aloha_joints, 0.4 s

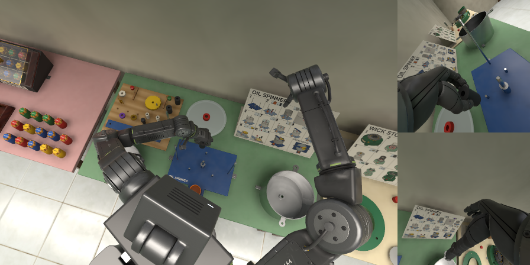R joints 133 4 -116 68 106 -69 60, 591 33 1417, 0 0 -100, 100 0 0, 81, tips 13 -10 103, 18 89 104, 3 90 105, -11 90 102, -24 88 86. L joints -4 45 -20 116 50 -56 -17, 402 210 961, 0 1 -100, -69 72 1, 23, tips 12 -20 104, 20 -56 105, 5 -57 105, -9 -36 47, -18 -35 43. Torso joints 915. Base. Camera 105 -12 2055, 27 23 -93, 71 -70 3
[-0.070, 0.794, -0.343, 2.023, 0.871, -0.980, -0.305, 0.29, 0.012, -0.020, 0.104, 0.020, -0.056, 0.105, 0.005, -0.057, 0.105, -0.009, -0.036, 0.047, -0.018, -0.035, 0.043, 2.324, 0.066, -2.028, 1.195, 1.849, -1.200, 1.052, 1.00, 0.013, -0.010, 0.103, 0.018, 0.089, 0.104, 0.003, 0.090, 0.105, -0.011, 0.090, 0.102, -0.024, 0.088, 0.086, 0.915, 0.000, 0.000, 0.000]

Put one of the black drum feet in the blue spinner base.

[0.078, 0.702, -0.527, 1.723, 1.036, -0.893, -0.706, 0.10, 0.015, -0.041, 0.098, 0.019, -0.045, 0.102, 0.004, -0.047, 0.102, -0.009, -0.036, 0.047, -0.018, -0.035, 0.042, 2.325, 0.066, -2.027, 1.196, 1.850, -1.201, 1.054, 1.00, 0.013, -0.010, 0.103, 0.018, 0.089, 0.104, 0.003, 0.090, 0.105, -0.011, 0.090, 0.102, -0.024, 0.088, 0.086, 0.915, 0.000, 0.000, 0.000]
